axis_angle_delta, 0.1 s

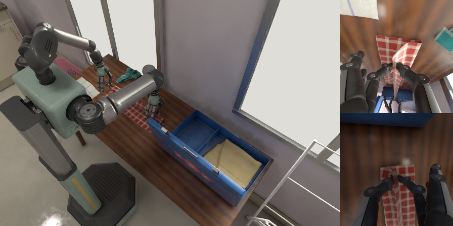R 524 -169 113, -17 -24 -95, -98 -1 18, 0, tips 0 -7 146, 23 84 143, 0 6 148, -23 78 145. L 501 282 91, -7 -43 -90, 100 1 -8, 0, tips 0 7 145, 23 -77 146, 0 -7 148, -23 -78 145. Base. Camera -183 -886 1452, 45 39 -80, 65 -76 0

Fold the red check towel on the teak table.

right position: -0.8 0.1 -0.8; rotation: -0.91 0.39 0.14 3.5; thumb: 0.0 1.5 -0.8; index: 0.0 0.5 -0.4; middle: 0.0 -2.3 -1.2; ring: 0.0 0.0 0.0
left position: -1.0 0.0 -1.0; thumb: 0.0 -1.4 -0.7; index: 0.0 0.0 0.0; middle: 0.0 2.4 -1.3; ring: 0.0 0.0 0.0
base: 0.0 0.0 0.0
